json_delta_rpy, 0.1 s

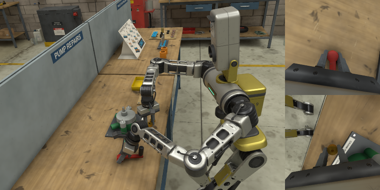R 426 -57 901, 0 0 -100, 93 37 0, 30. L 598 135 866, 52 -5 -85, -15 -99 -3, 31. Base. Camera 517 1006 1725, -5 -86 -51, -99 11 -8

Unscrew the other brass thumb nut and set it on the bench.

{"right": {"position": {"x": -0.4, "y": 0.0, "z": -7.3}, "rotation": {"roll": 0.0, "pitch": 0.0, "yaw": -1.8}, "grip": 0.00}, "left": {"grip": 0.19}}
